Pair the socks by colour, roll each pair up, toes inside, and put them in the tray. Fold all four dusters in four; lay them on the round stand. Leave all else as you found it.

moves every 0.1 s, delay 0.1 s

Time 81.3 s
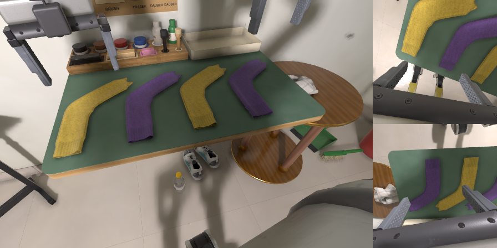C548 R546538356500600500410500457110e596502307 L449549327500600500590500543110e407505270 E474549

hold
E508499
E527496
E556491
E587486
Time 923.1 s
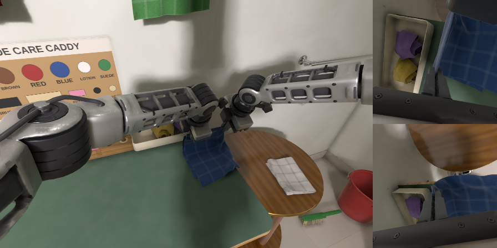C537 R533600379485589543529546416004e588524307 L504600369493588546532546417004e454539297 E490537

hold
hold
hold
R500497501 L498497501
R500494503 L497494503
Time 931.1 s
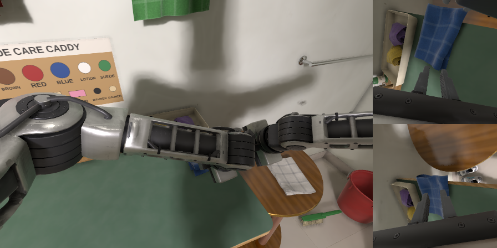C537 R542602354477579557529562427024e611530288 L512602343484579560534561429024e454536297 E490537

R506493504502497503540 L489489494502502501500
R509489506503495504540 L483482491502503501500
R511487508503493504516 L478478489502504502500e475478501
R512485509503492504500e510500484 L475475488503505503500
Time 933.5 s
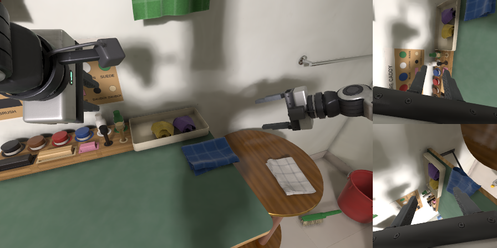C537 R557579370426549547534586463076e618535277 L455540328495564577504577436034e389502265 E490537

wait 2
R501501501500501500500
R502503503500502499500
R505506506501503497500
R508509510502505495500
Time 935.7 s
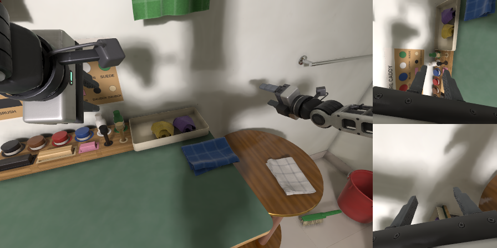C537 R572576402461516590558581511076e611540288 L455540328495564577504577436034e389503265 E490537

R477470496513482512500e492509507
R475475490509479512500e491509508
R476484484504477511500e491509508
R477494479499476509500e492510506
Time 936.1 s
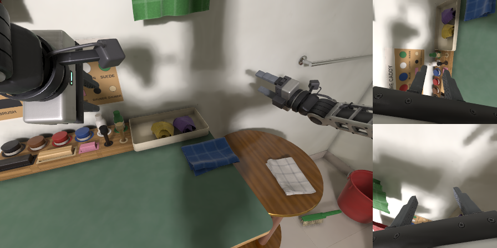C537 R561563401438490578538583540076e607544291 L455540328495564577504577436034e388503265 E490537

R479502476494476506500e493510504
R482510474490476503500e492509505
R485517473488477501500e491508506
R489522473485479499500e492508505
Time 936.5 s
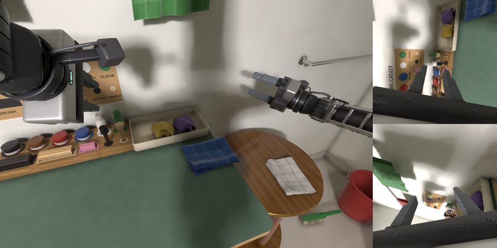C537 R551565390414489549512590541076e603549294 L455540328495564577504577436034e388503265 E490537

R493523473484481497500e494507502
R497524475483484496500e494507504
R499523477483486495500e494507503
R500521480485489495500e496506501
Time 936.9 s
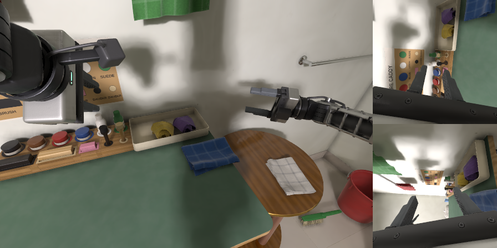C537 R549573380404500528507597524076e601551295 L455540328495564577504577436034e388503265 E490537

R502519483487491495500e496505502
R502516486488493496500e496504502
R502512489491495497500e497503501
R501507492494496498500e497502502
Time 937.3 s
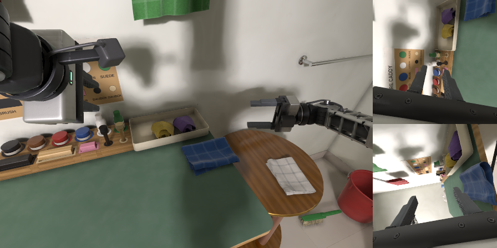C537 R550582371401512512512599502076e599554296 L455540328495564577504577436034e388502265 E490537

R501503496497498499500 L500501500
R500501499
hold
hold
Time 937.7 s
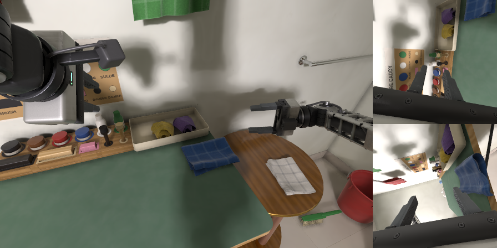C537 R550584370401514509514599499076e598554296 L455541328495564577504577436034e388503265 E490537

R500501500 L500501500
R500505500e500505500 L500505500e500505499
R500512500e500512500 L500512500e500512499
R500519501e500519500 L500519500e500518499
R500524501e499523500 L500524501e500522500
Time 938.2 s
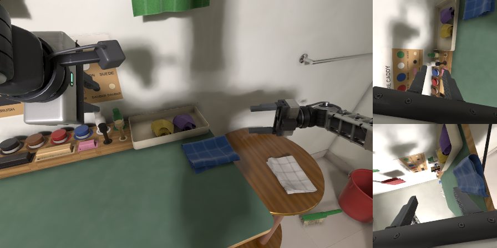C537 R550584370401514509514599499076e598554296 L455541328495564577504577436034e388502265 E490537

R500528500e497526501 L500528500e499526501
R500525500e499524500 L500525500e499524501
R500523500e500522500 L500522500e500522500
R500522500e500522500 L500522500e500522500
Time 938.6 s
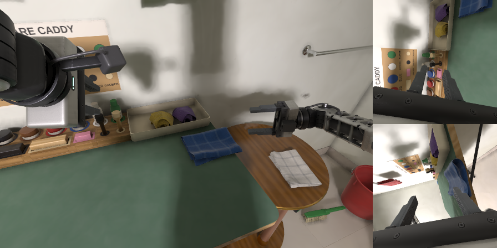C537 R550585370401514509513599499076e598554297 L455542328495564577504577436034e388502266 E490537

R500521500e500521500 L500522500e500522500
R500521500e500521500 L500521500e500521500
R500520500e501521499 L500520500e500521500
R500521500e501521500 L500520500e500521500
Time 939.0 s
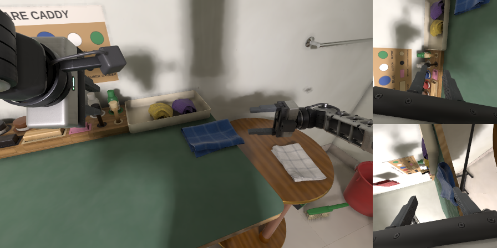C537 R550585370401514509514599499076e598555297 L455542328495564577504577436034e388503266 E490537

R500520500e501520500 L500519500e500521499
R500516500e503519499 L500516500e500519498
R500509500e503512498 L500509500e500512499
hold
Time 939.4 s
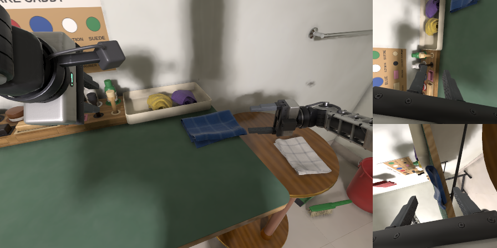C537 R550584370401514509514599499076e598553296 L455541328495564577504577436034e388502265 E490537

hold
hold
hold
L500501500
R499501500
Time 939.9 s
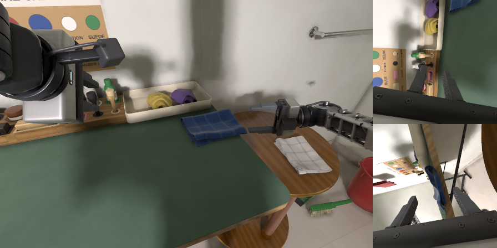C537 R550584370401514509514599499076e599554296 L455540328495564577504577436034e388502265 E490537

R495501500
R490502500
R487503500
R484504500
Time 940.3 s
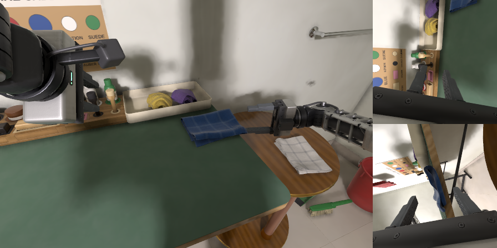C537 R546585370401514509514599499076e598554296 L455540328495564577504577436034e388502265 E490537

R483504500500500499500
R483503501
R484503501
R485503501
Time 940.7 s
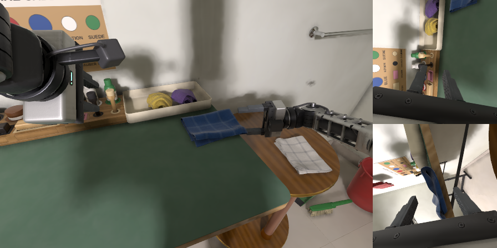C537 R539586370401514509514599499076e597555297 L455540328495564577504577436034e388502265 E490537

R488503501
R493502501
R497501500
hold
